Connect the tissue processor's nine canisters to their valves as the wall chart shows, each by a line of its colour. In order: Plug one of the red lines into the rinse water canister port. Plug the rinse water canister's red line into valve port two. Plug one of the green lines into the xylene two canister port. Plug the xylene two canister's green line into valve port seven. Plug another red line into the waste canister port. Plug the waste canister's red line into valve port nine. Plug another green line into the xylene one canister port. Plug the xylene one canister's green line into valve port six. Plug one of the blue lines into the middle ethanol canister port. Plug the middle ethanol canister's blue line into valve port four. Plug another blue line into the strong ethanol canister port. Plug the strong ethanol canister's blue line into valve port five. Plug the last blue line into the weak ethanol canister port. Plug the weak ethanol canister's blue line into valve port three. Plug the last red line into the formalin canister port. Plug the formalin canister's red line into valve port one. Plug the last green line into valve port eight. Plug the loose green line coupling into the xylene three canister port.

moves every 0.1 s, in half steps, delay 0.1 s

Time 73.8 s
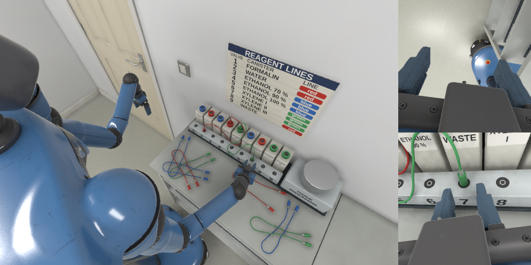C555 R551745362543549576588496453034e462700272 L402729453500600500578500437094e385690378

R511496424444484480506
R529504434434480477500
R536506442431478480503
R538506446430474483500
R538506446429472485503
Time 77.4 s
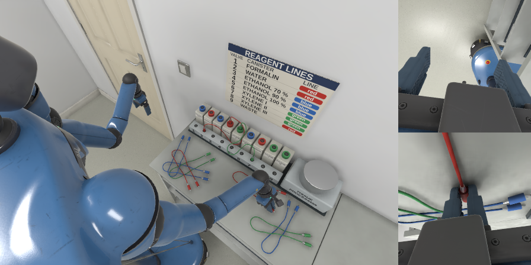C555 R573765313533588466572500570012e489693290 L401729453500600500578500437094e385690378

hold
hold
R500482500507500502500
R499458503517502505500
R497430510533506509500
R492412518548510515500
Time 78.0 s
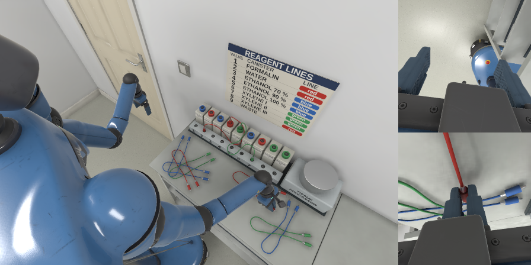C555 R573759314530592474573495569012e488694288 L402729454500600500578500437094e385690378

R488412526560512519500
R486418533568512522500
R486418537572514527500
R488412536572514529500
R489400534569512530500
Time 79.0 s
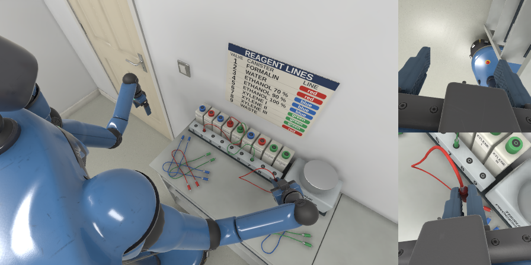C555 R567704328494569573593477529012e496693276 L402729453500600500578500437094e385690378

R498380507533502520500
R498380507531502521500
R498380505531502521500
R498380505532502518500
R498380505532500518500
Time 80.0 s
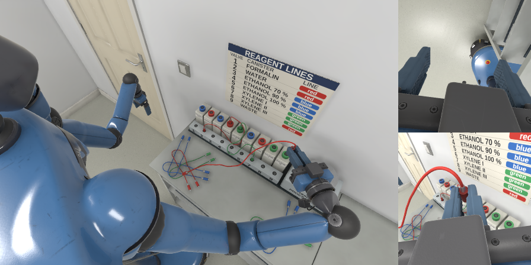C555 R564642330482514597598499519012e513684272 L402729453500600500578500437094e385690378

R468480495508498504500
R466490493
R466498493503500501500
R466502493
R468502493
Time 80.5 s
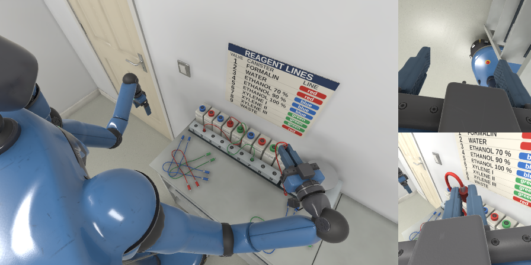C555 R556639329481510598598500519012e509686271 L402729453500600500578500437094e385690378

R465504491
R465504491
R465502491
R466502493
R466504493
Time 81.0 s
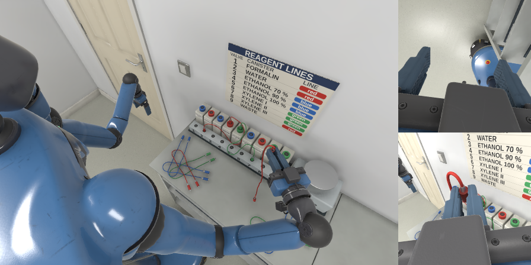C555 R547640327481510598598500519012e502690270 L402729453500600500578500437094e385690378

R466504493
R465502491
R465502491
R468504493
R468506493
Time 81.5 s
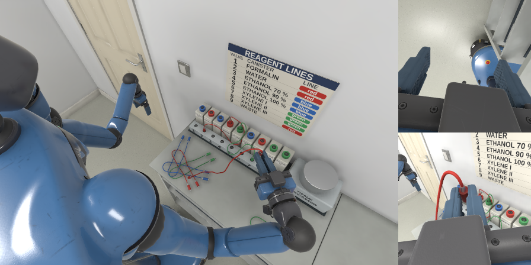C555 R536641324481510598598500519012e493694269 L402729453500600500578500437094e385690378

R468510493498500501500
R472522493498502501500
R477538496496502501500
R486564497494504500500
R496584499492506501500
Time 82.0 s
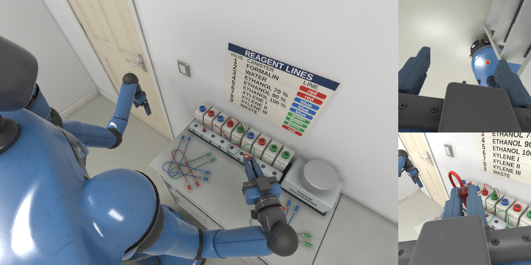C555 R530651323483513598599501517012e481697270 L402729453500600500578500437094e385690378

R505592509490508502500
R512590521486512503500
R525582544480518503500
R538576569476526504500
R545570582476530504500
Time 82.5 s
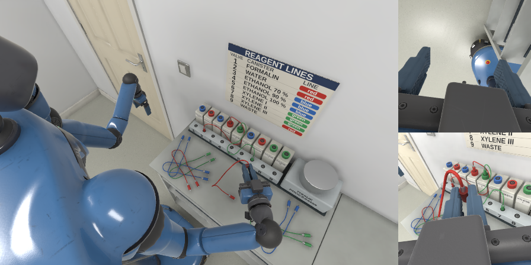C555 R535674333496527596600506503012e469699271 L402729453500600500578500437094e385690378

R548566585478534504500
R548564587480536503500
R548564587484536502500
R550562586485538499500
R550562584489538498500
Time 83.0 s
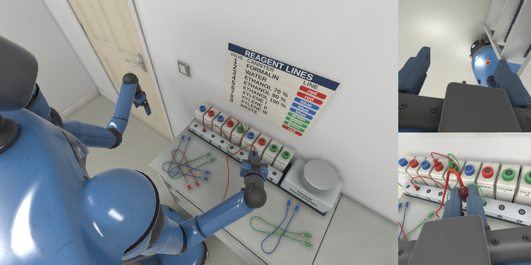C555 R548693356525544586595506470012e468699274 L402729453500600500578500437094e385690378

R548562585493540498500
R548560587495540498500
R545554584496534495500
R545548577498528494500
R544540567501518497500
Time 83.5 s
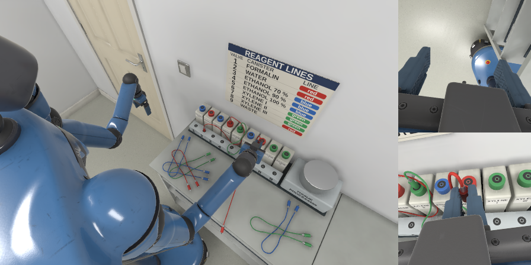C555 R560710379552548571581500441012e473698283 L402729453500600500578500437094e385690378

R543530559502510499500
R538520546
R527512535
R515506518
hold
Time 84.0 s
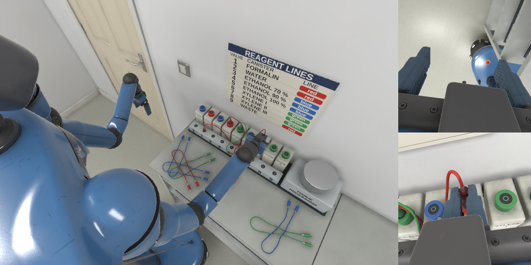C555 R568716390555547569578500438012e480695291 L402729454500600500578500437094e385690378

R500498500
hold
hold
hold
hold
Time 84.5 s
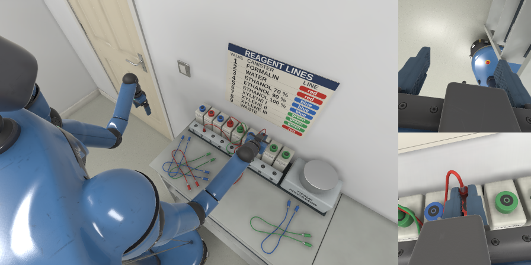C555 R569716390555547569578500438012e481695292 L402729453500600500578500437094e385690378

hold
R499508498
R499518498
R499522498
R499520498
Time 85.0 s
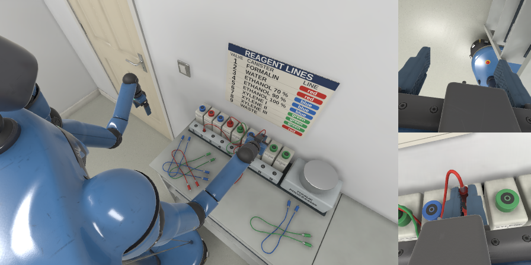C555 R569719390555547569578500438012e481695292 L402729453500600500578500437094e385690378

R500518500
R500516500498502501500
R499520498496502501500
R499530498495500504500
R499544498
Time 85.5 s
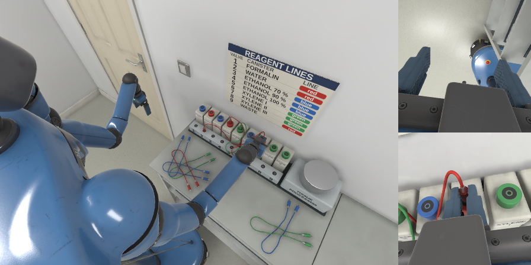C555 R569722390556547569578500437012e481695292 L401729453500600500578500437094e385690378

R499556498492500507500
R499554498
hold
R499532498492500507500
R499516498496500506500
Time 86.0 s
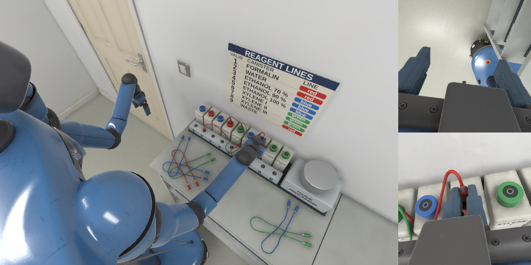C555 R569723390556546569578500437012e481695292 L401729453500600500578500437094e385690378

R499504498497498503500
R499494498500498500500
R499492498
hold
hold
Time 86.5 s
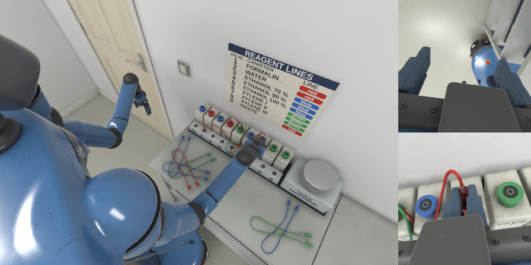C555 R569723390555547569578500438012e481695291 L402729454500600500578500437094e385690378

hold
R499492498502502499522
hold
R499492498501500497500
hold
hold
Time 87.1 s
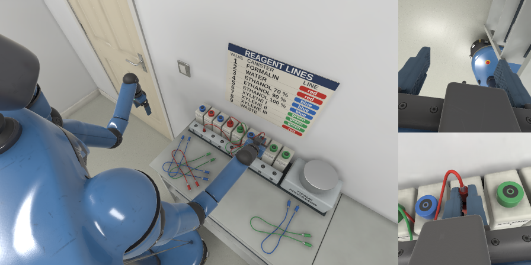C555 R569722390556546569578500437023e481695291 L402729454500600500578500437094e385690378

hold
R497504497
R486500484
R471494466
R454486442
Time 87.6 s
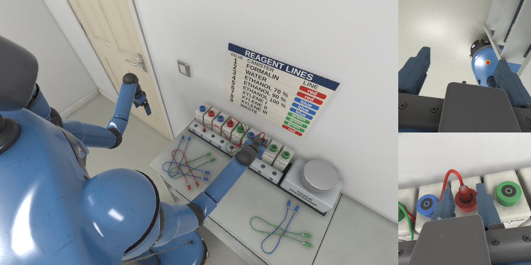C555 R567722388556546569578500437034e479696290 L402729454500600500578500437094e385690378

R439484424499500503503
R429494417492500513500
R426510418484502525506
R436530434471506543500
R444548450460508555504
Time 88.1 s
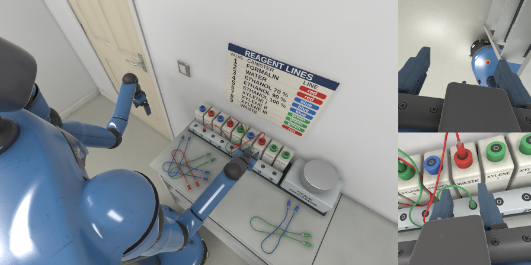C555 R549722367549559564577505436040e464700274 L401729453500600500578500437094e385690378

R449556459454510561500
R451558460452510562503
R451554458452512560500
R448552457449514559504
R449552459446514558500
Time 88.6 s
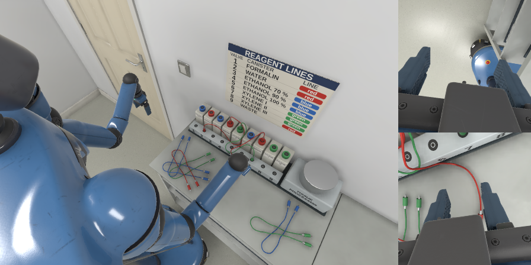C555 R535736355510596527564514424051e476697286 L402729454500600500578500437094e385690378

R449552459448512555500
R453554459455512546500
R459554462465510534500
R469546467474506522500
R480534475482502515503
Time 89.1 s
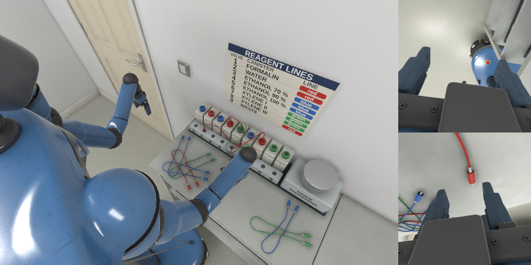C555 R524750345472595490551506414051e484694294 L402729454500600500578500437094e385690378

R491518486
hold
R500500500500500500500
hold
hold
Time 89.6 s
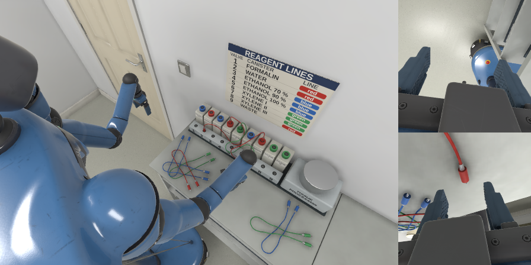C555 R521755342465592483550502413054e485693296 L402729453500600500578500437094e385690378

hold
R499516498495498504481
R499532498491498510500
R500536500491498510500
R500532500494498506500
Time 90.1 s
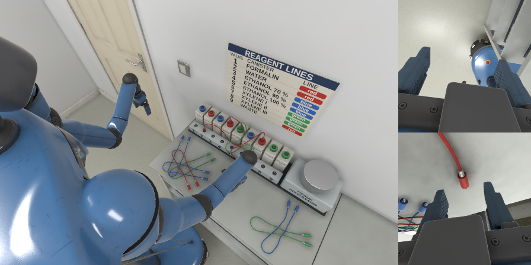C555 R521760342460589477551500414054e489690300 L402729453500600500578500437094e385690378

R498528501
R498522501
R499512498
hold
R499504498500500500466
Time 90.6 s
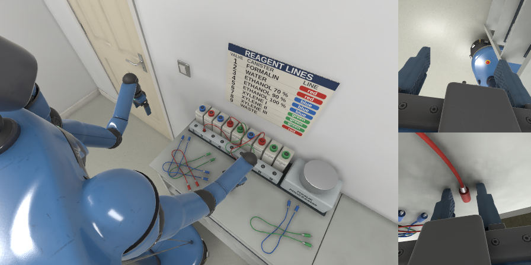C555 R521765342460588476551500414034e491689301 L401729453500600500578500437094e385690378

hold
hold
hold
hold
hold
R498484501505498496500
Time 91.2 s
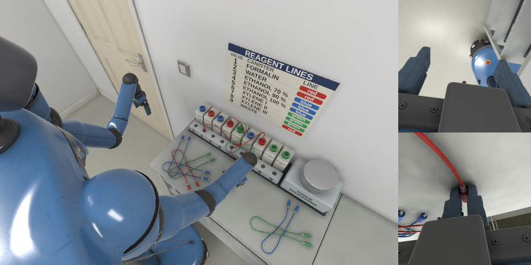C555 R521765342460588476551500414012e491689301 L401729453500600500578500437094e385690378

R500462500511498490500
R511438500521496482500
R521424499529494475500
R542434498538492465500
R570454498548490455500
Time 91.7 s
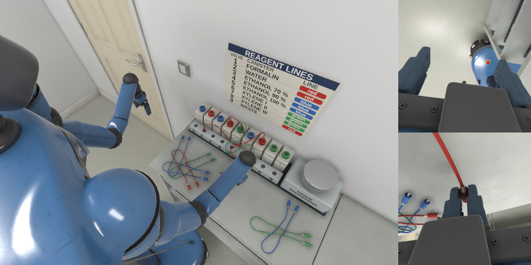C555 R524751342476597492555507417012e483695292 L402729454500600500578500437094e385690378

R590470501552488449500
R596480501552488445500
R598482501550488444500
R598480501549488442500
R597480503548490440500
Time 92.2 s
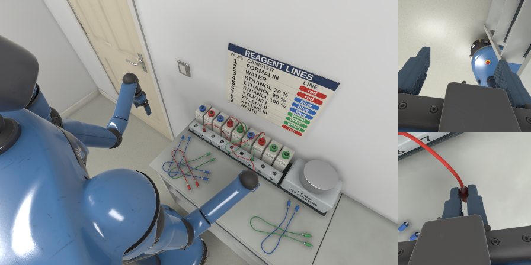C555 R551743342525587542571513431012e469699276 L402729453500600500578500437094e385690378

R594480502548492438500
R594482506541494443500
R589488517534498454500
R579496531523500468500
R565504544511502483500
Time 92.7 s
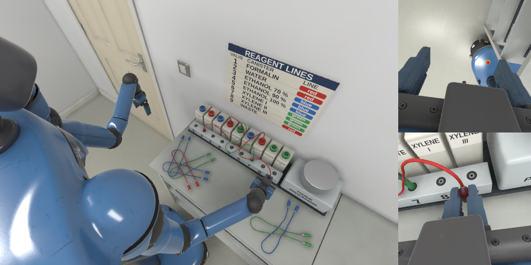C555 R573740345553551568578502437012e468699274 L401729453500600500578500437094e385690378

R547506547
R531504540
R519502523
hold
R500500500
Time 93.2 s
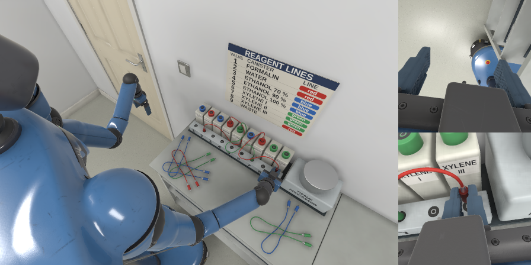C555 R583741355556547568578500437012e480697280 L402729454500600500578500437094e385690378

hold
hold
R500506500
R500518500
R500522500
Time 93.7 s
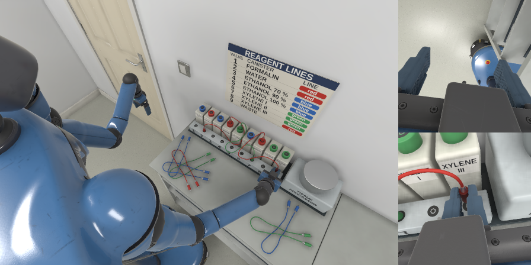C555 R583743355556547569578500437012e480697280 L402729453500600500578500437094e385690378

R499520498
R499518498
R500516500
R500518500496498501500
R497528499495498504500
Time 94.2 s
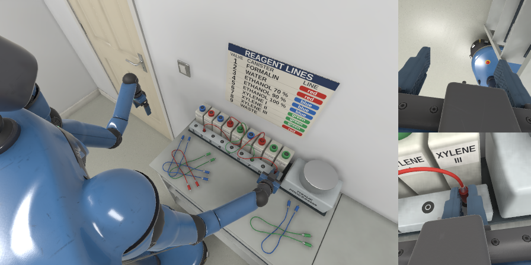C555 R583747355556547569578500437012e481697281 L401729453500600500578500437094e385690378

R499542498493500505500
R499556498492500507500
R499560498
R499554498491500510500
R497538499492500507500
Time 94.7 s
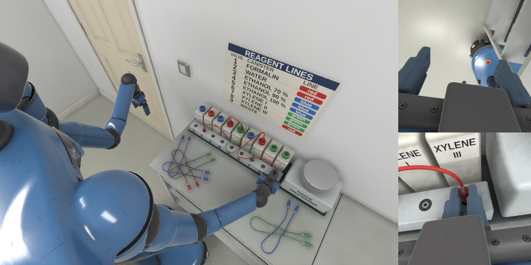C555 R583749355556546569578499437012e484696282 L400729453501600500578500437094e385690378

R497520499496500506500
R498508501499500503500
R500496500501500502500
R500492500500500500500
hold
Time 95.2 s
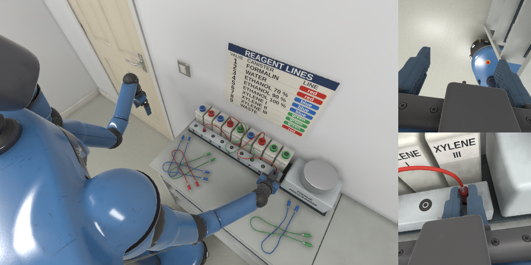C555 R583749355555547569578500437012e482697281 L402729454500600500578500437094e386691378

hold
hold
R499492498502500499522
hold
hold
hold
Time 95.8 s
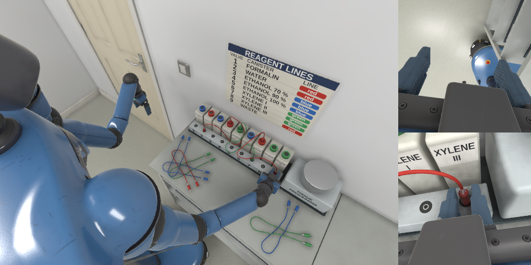C555 R583748355556546569578500437028e482697281 L402729454500600500578500437094e385690378

hold
hold
R496502495
R484496480
R469488460497500499500
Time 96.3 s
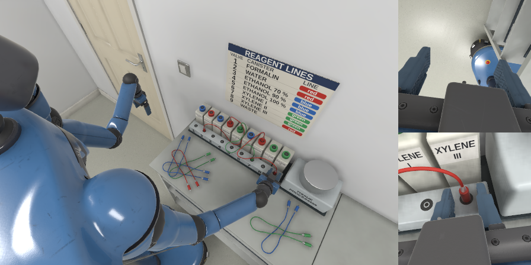C555 R582748354556546569578500437034e481697281 L402729454500600500578500437094e385690378

R456482437494498496500
R460480419484494491503
R488488413462486484500
R518496415442478476505
R537504421435472475500
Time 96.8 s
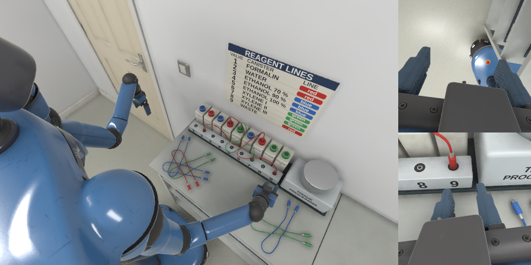C555 R576744332555557561582475449039e468699273 L401729453500600500578500437094e385690378

R544506427434470475500
R545504430432468478500
R542504429434466482505
R542504427435464485500
R542504429436462489500
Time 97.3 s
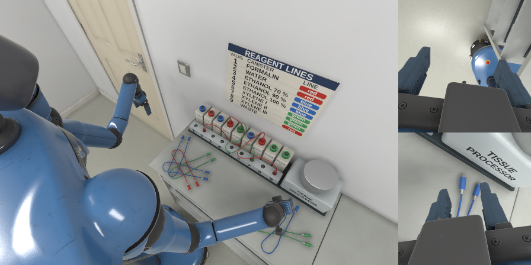C555 R586746314553575538582443497044e476698274 L402729454500600500578500437094e385690378

R542504429435460492500
R542504429436460493505
R542504429437458497500
R541502430439458501500
R541502430438456505500
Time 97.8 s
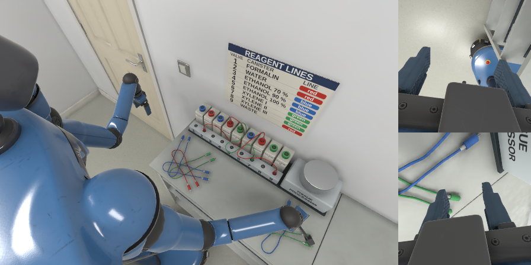C555 R599747293548587506565460565049e492694276 L402729453500600500578500437094e385690378

R538508429441458509503
R528520430450462510500
R518530438460470508500
R508532452474482505500
R502526470486490503500
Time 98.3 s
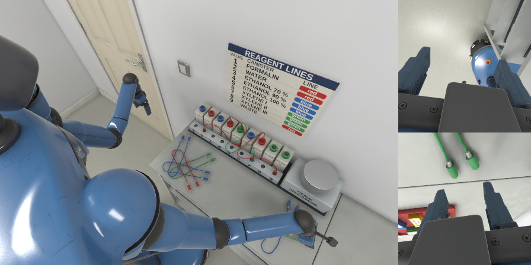C555 R606752277543589484542496591052e501690276 L402729453500600500578500437094e385690378

R499512485
R499502496
R500500500500500500500
R500500500
hold
R498506501500500500482
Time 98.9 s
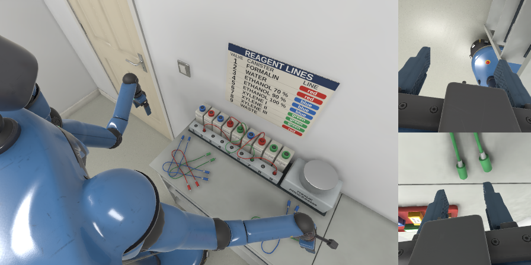C555 R606755274543588482539500592052e502690276 L402729453500600500578500437094e385690378

R496520501
R494532500
R496534499
R498530501
R500526500
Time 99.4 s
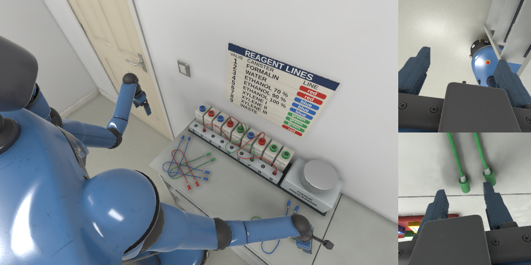C555 R605761274543588482539499592052e503689276 L402729453500600500578500437094e385690378

R497528499
hold
R497528499
R496528499496500508480
hold
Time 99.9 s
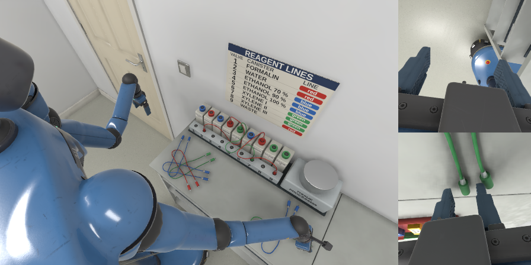C555 R604764274543588482540499592020e503689276 L401729453500600500578500437094e385690378

R501502502500500500500
R500502500500500500505
L500500500
hold
hold
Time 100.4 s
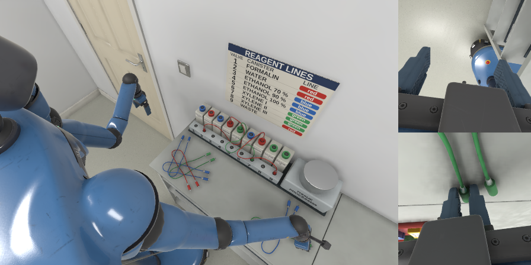C555 R605765275543588482539500592022e504689276 L401729453500600500578500437094e385690378

R501504497500500500512
R501504496
hold
R500506494
hold
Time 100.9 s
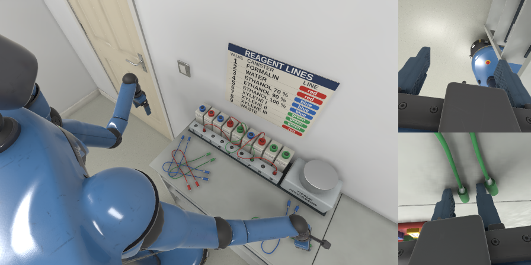C555 R605765275543588482539500592033e504689276 L401729454500600500578500437094e385690378

hold
R499488496500500500508
R497470497500500500522
R496446501
R491434503500500500531
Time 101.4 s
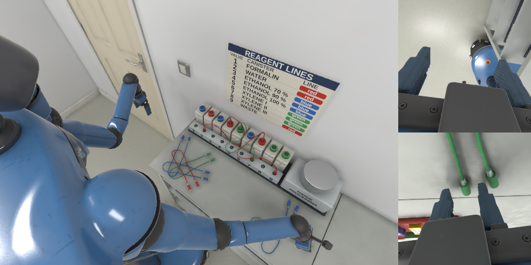C555 R605760274543588482540500592045e502690276 L402729453500600500578500437094e385690378

R491428503
R491434503500500500509
R495448504
R497466503
R498484501
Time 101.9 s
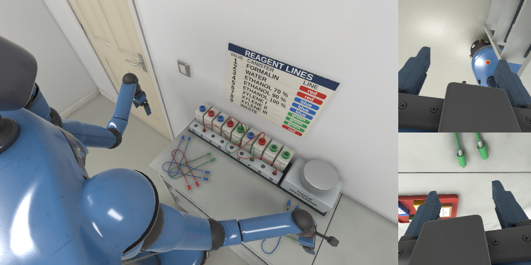C555 R602743275544588482539499592076e498692276 L401729454500600500578500437094e385690378

R500494500
hold
hold
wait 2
R501500497
hold
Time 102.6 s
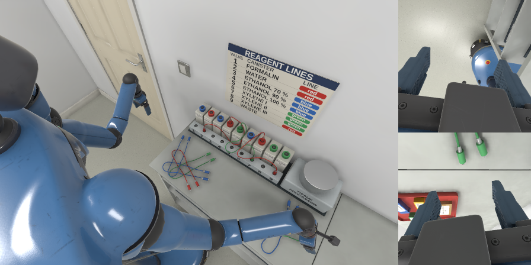C555 R602742275543588482539499592076e498692276 L402729454500600500578500437094e385690378

hold
hold
R499514498500500500486
R501530497500500500477
R507542495
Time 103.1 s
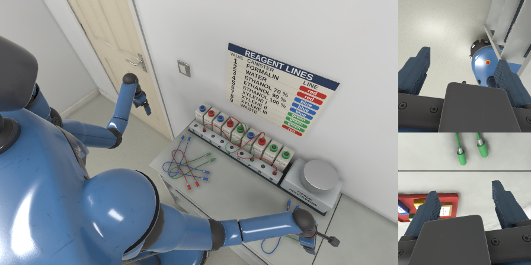C555 R602745275543588482539500592076e498692275 L402729454500600500578500437094e385690378

R513548495
R512542493
R509528495
R503514497
hold
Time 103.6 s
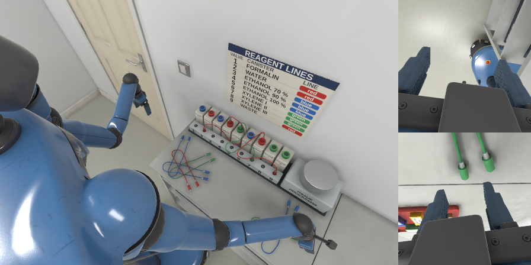C555 R605755274543588482539500592053e501690275 L402729453500600500578500437094e385690378

hold
hold
R501516502500500500481
R501532504
R501536502
